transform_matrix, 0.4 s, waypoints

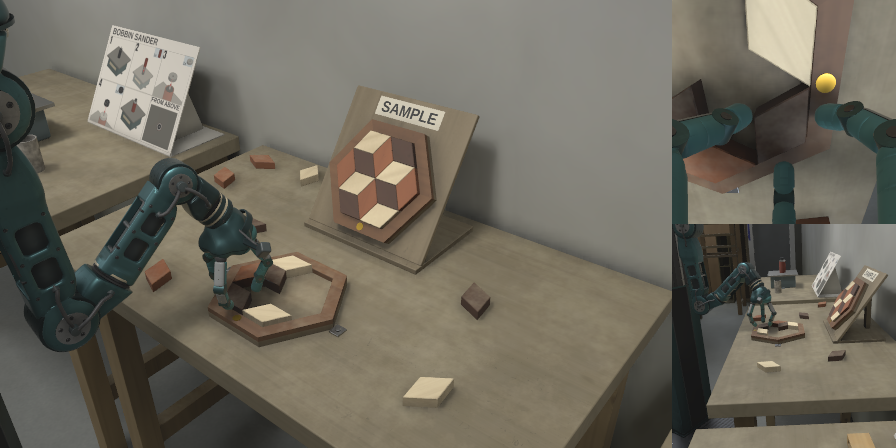R 363 103 47, 0 0 -100, -100 -6 0, 57, tips 0 -37 152, 31 18 152, -31 18 152. Base. Camera 307 -878 747, 21 83 -51, 96 -27 -4
matrix: 0.062 -0.998 -0.002 0.363 -0.998 -0.062 -0.002 0.103 0.002 0.002 -1.000 0.047; gripper: 0.057; thumb: 0.000 -0.037 0.152; index: 0.031 0.018 0.152; middle: -0.031 0.018 0.152
base: 0.000 0.000 0.000

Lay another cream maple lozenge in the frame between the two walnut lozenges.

matrix: 0.061 -0.998 -0.002 0.363 -0.998 -0.061 -0.002 0.103 0.002 0.002 -1.000 0.055; gripper: 0.059; thumb: 0.000 -0.038 0.152; index: 0.033 0.019 0.152; middle: -0.032 0.019 0.152
